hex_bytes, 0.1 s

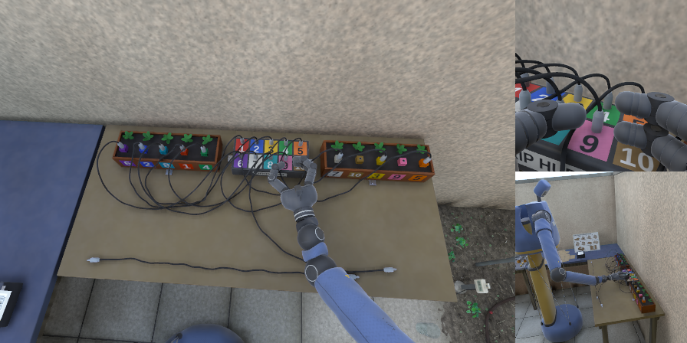R 93 833 407, -19 9 98, 98 -8 20, 25, tips 0 -25 159, 15 22 160, -15 23 160. Base. Camera 927, -1 91 41, 100 1 0

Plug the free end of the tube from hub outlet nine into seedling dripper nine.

8AE81B71483A7907C0D9A800800800800800800800800800800800800
